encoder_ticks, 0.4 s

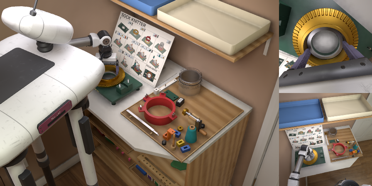R joints -78 98 91 112 84 86 115, 666 169 72, 0 0 -100, -51 86 0, 98. Torso joints 571. Base. Camera -428 -785 1179, 62 42 -66, 55 -84 -2
1163,3157,3087,3326,2998,3029,3358,98,571,0,0,2048

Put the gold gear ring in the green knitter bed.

1163,3152,3094,3327,3006,3024,3357,102,571,0,0,2048
